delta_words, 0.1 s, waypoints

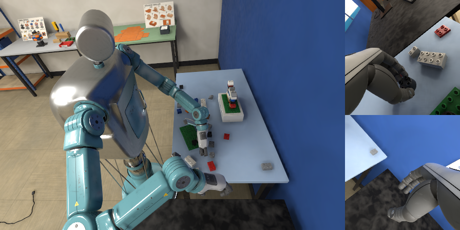R 66 637 250, 0 100 0, 100 0 9, 48, tips 15 15 125, 21 78 125, 4 78 125. L 69 876 574, 1 100 1, -10 -1 99, 24, tips 15 -26 124, 21 -66 125, 4 -65 125. Base. Camera 926, -8 70 71, 99 11 0

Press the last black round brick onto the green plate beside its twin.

R away 1 cw 1 open 1t500500500i500500500m500500500 L left 17 up 22 away 39 ccw 29 close 14t502478493i499513496m501507497 B500500500
